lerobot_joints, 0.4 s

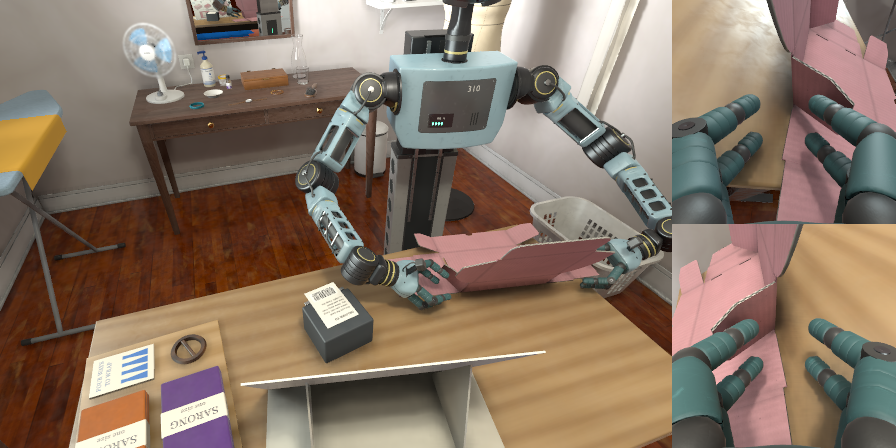R joints 28 37 -36 77 110 -72 26, 485 -114 825, -2 90 -44, 92 -16 -36, 39, tips 18 -27 131, 19 27 131, -19 27 131, -19 -27 131. L joints 25 52 -35 70 125 -78 13, 472 248 826, 4 -90 -44, -91 -22 36, 38, tips 18 27 131, 19 -27 131, -19 -27 131, -19 27 131. Torso joints 677. Base. Camera 1134 -413 1520, -80 6 -60, 9 100 -2
{"right_j1.pos": 27.8, "right_j2.pos": 37.5, "right_j3.pos": -36.4, "right_j4.pos": 76.7, "right_j5.pos": 110.2, "right_j6.pos": -71.6, "right_j7.pos": 25.6, "right_grip.pos": 35, "right_thumb_x.pos": 18.3, "right_thumb_y.pos": -27.5, "right_thumb_z.pos": 131.3, "right_index_x.pos": 18.6, "right_index_y.pos": 27.3, "right_index_z.pos": 131.0, "right_middle_x.pos": -18.6, "right_middle_y.pos": 26.8, "right_middle_z.pos": 131.1, "right_ring_x.pos": -18.6, "right_ring_y.pos": -26.9, "right_ring_z.pos": 131.4, "left_j1.pos": 25.4, "left_j2.pos": 52.0, "left_j3.pos": -35.1, "left_j4.pos": 70.3, "left_j5.pos": 124.6, "left_j6.pos": -78.0, "left_j7.pos": 13.5, "left_grip.pos": 34, "left_thumb_x.pos": 18.5, "left_thumb_y.pos": 27.2, "left_thumb_z.pos": 131.2, "left_index_x.pos": 18.6, "left_index_y.pos": -26.7, "left_index_z.pos": 131.0, "left_middle_x.pos": -18.6, "left_middle_y.pos": -27.1, "left_middle_z.pos": 131.4, "left_ring_x.pos": -18.6, "left_ring_y.pos": 26.9, "left_ring_z.pos": 131.1, "t1.pos": 676.9, "forward.pos": 0.0, "left.pos": 0.0, "turn_left.pos": 0.0}

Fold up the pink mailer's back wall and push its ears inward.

{"right_j1.pos": 25.9, "right_j2.pos": 33.9, "right_j3.pos": -37.4, "right_j4.pos": 80.0, "right_j5.pos": 108.5, "right_j6.pos": -66.2, "right_j7.pos": 28.7, "right_grip.pos": 35, "right_thumb_x.pos": 18.2, "right_thumb_y.pos": -27.5, "right_thumb_z.pos": 131.3, "right_index_x.pos": 18.6, "right_index_y.pos": 27.4, "right_index_z.pos": 131.0, "right_middle_x.pos": -18.6, "right_middle_y.pos": 26.7, "right_middle_z.pos": 131.2, "right_ring_x.pos": -18.6, "right_ring_y.pos": -27.0, "right_ring_z.pos": 131.3, "left_j1.pos": 21.8, "left_j2.pos": 50.3, "left_j3.pos": -34.5, "left_j4.pos": 77.3, "left_j5.pos": 124.9, "left_j6.pos": -71.2, "left_j7.pos": 16.9, "left_grip.pos": 34, "left_thumb_x.pos": 18.5, "left_thumb_y.pos": 27.2, "left_thumb_z.pos": 131.2, "left_index_x.pos": 18.6, "left_index_y.pos": -27.6, "left_index_z.pos": 131.0, "left_middle_x.pos": -18.6, "left_middle_y.pos": -27.2, "left_middle_z.pos": 131.3, "left_ring_x.pos": -18.6, "left_ring_y.pos": 27.0, "left_ring_z.pos": 131.1, "t1.pos": 676.9, "forward.pos": 0.0, "left.pos": 0.1, "turn_left.pos": 0.0}
